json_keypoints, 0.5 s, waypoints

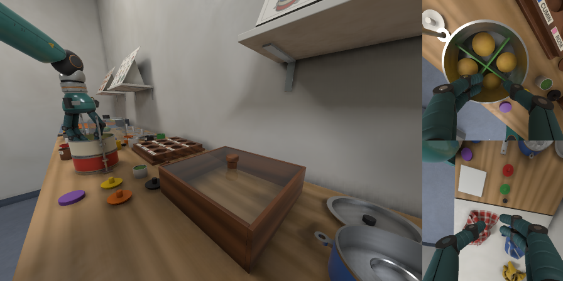R 290 -296 283, -1 0 -100, 97 24 -1, 24, tips 0 -21 145, 12 20 146, -12 20 147. L 200 691 118, 5 -5 -100, 73 -68 7, 36, tips 0 27 146, 12 -24 145, -12 -27 147. Base. Head 46 14. Camera 173 67 230, 68 70 -25, 72 -70 0
{"right": {"points": [290.3, -295.7, 402.6, 268.5, -301.3, 282.8, 310.8, -290.6, 282.5], "thumb": [0.0, -20.9, 145.1], "index": [11.5, 19.8, 146.3], "middle": [-11.5, 19.9, 146.5]}, "left": {"points": [194.0, 696.9, 237.8, 219.8, 672.3, 119.9, 179.3, 710.5, 116.3], "thumb": [0.0, 27.2, 145.6], "index": [11.5, -23.9, 145.4], "middle": [-11.5, -27.5, 146.8]}, "base": [0.0, 0.0, 0.000], "head": [0.800, 0.249]}

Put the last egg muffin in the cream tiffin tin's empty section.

{"right": {"points": [290.2, -295.6, 402.7, 268.2, -301.3, 282.8, 311.0, -290.5, 282.6], "thumb": [0.0, -20.6, 145.0], "index": [11.5, 20.7, 146.7], "middle": [-11.5, 20.2, 146.6]}, "left": {"points": [200.8, 691.5, 349.0, 220.6, 671.1, 229.0, 178.8, 710.2, 229.1], "thumb": [0.0, 27.7, 145.5], "index": [11.5, -25.7, 146.3]}, "base": [-0.2, -0.1, 0.000], "head": [0.799, 0.249]}
